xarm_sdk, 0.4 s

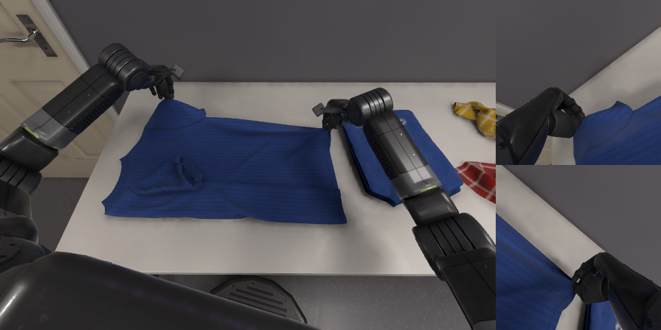R 628 -93 897, 8 2 -100, 96 25 8, 0, tips 17 45 122, 22 57 126, 4 54 125, -12 50 122, -27 51 109. L 552 399 975, 14 3 -99, -96 -25 -14, 0, tips 14 -51 119, 21 -55 125, 4 -54 124, -12 -51 122, -27 -52 109. Base. Head 15 54. Camera 68 21 1424, 55 15 -82, 26 -97 0
right.set_servo_cartesian([628.3, -92.9, 896.8, 175.3, 0.3, 104.6])
right.set_gripper_position(0)
right.move_thumb(16.7, 45.1, 122.2)
right.move_index(22.2, 57.3, 125.8)
right.move_middle(4.2, 53.8, 124.5)
right.move_ring(-12.4, 50.1, 121.7)
right.move_little(-27.2, 51.5, 109.2)
left.set_servo_cartesian([551.9, 398.6, 974.7, -172.0, -0.1, -75.2])
left.set_gripper_position(0)
left.move_thumb(13.9, -51.1, 119.3)
left.move_index(20.6, -54.5, 125.0)
left.move_middle(3.6, -53.5, 124.0)
left.move_ring(-12.3, -50.6, 122.1)
left.move_little(-27.2, -52.4, 109.5)
base.move(0.0, 0.0, 0.0)
head.move(14.9, 54.4)

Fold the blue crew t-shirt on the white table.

right.set_servo_cartesian([608.2, -98.2, 900.4, 173.8, 0.1, 104.5])
right.move_thumb(19.1, 69.8, 109.1)
right.move_index(19.8, 38.1, 117.6)
right.move_middle(4.5, 47.1, 121.3)
right.move_ring(-12.4, 50.5, 121.7)
right.move_little(-27.1, 51.4, 109.3)
left.set_servo_cartesian([496.4, 384.2, 983.5, -169.9, -0.1, -77.5])
left.set_gripper_position(5)
left.move_thumb(18.6, -67.9, 110.2)
left.move_index(20.3, -38.8, 117.8)
left.move_middle(4.8, -47.9, 120.9)
left.move_ring(-12.4, -50.5, 122.1)
left.move_little(-27.1, -52.3, 109.5)
base.move(0.1, 0.0, 0.0)
head.move(14.8, 54.4)
